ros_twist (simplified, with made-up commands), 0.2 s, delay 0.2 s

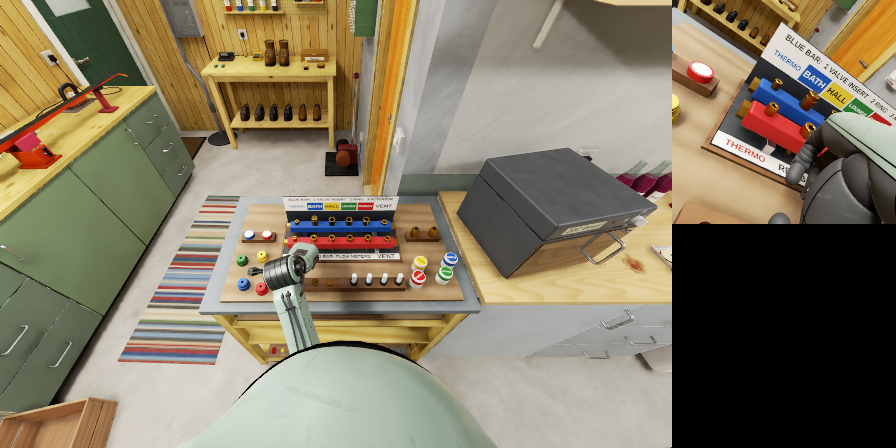R 518 172 955, 7 -1 -100, 99 -10 7, 19, tips 22 29 129, 23 83 131, 8 53 89, -13 48 80. Base. Head 7 49. Camera 107 9 1680, 65 8 -75, 12 -99 0

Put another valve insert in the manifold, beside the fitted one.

twist: {linear: {x: -0.036, y: -0.002, z: -0.023}, angular: {x: -0.02, y: -0.01, z: 0.15}}
gripper: {position: 0.019}
thumb: {thumb_x: 0.000, thumb_y: 0.000, thumb_z: 0.000}
index: {index_x: 0.000, index_y: 0.000, index_z: 0.000}
middle: {middle_x: 0.000, middle_y: 0.000, middle_z: 0.000}
ring: {ring_x: 0.000, ring_y: 0.000, ring_z: 0.000}
cmd_vel: {linear: {x: 0.000, y: 0.000}, angular: {z: 0.00}}
head: {pan: 0.00, tilt: 0.00}
